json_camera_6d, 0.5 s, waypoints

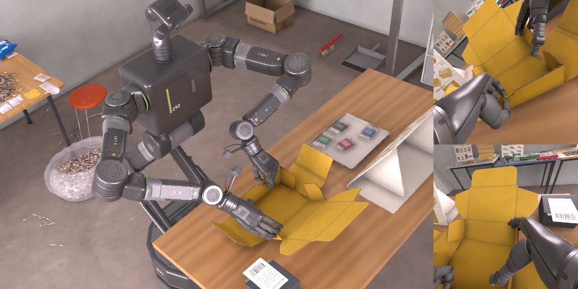R 159 228 1667, 54 18 82, 63 56 -54, 96, tips 15 -21 118, 21 114 119, 5 114 120, -15 118 115, -28 112 97. L 170 145 1808, 9 73 67, -74 -40 54, 0, tips 17 -36 105, 20 -51 105, 7 -46 62, -10 -43 55, -22 -42 51. Base. Camera 1381, -11 -74 -66
{"right": {"position": [0.159, 0.228, 1.667], "rotation": [0.555, -0.809, -0.193, 0.631, 0.561, -0.536], "gripper": 0.096, "thumb": [0.015, -0.021, 0.118], "index": [0.021, 0.114, 0.119], "middle": [0.005, 0.114, 0.120], "ring": [-0.015, 0.118, 0.115], "little": [-0.028, 0.112, 0.097]}, "left": {"position": [0.170, 0.145, 1.808], "rotation": [-0.665, 0.548, -0.508, -0.741, -0.400, 0.539], "gripper": 0.000, "thumb": [0.017, -0.036, 0.105], "index": [0.020, -0.051, 0.105], "middle": [0.007, -0.046, 0.062], "ring": [-0.010, -0.043, 0.055], "little": [-0.022, -0.042, 0.051]}, "base": [0.000, 0.000, 0.000]}

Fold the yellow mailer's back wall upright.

{"right": {"position": [0.155, 0.223, 1.671], "rotation": [0.562, -0.806, -0.188, 0.638, 0.566, -0.522], "gripper": 0.096, "thumb": [0.015, -0.021, 0.118], "index": [0.021, 0.114, 0.119], "middle": [0.001, 0.109, 0.122], "ring": [-0.008, 0.109, 0.119], "little": [-0.028, 0.113, 0.096]}, "left": {"position": [0.171, 0.154, 1.818], "rotation": [-0.658, 0.559, -0.505, -0.748, -0.406, 0.525], "gripper": 0.001, "thumb": [0.021, -0.060, 0.090], "index": [0.024, -0.030, 0.091], "middle": [0.007, -0.044, 0.064], "ring": [-0.010, -0.043, 0.056], "little": [-0.022, -0.042, 0.051]}, "base": [0.000, 0.000, 0.000]}
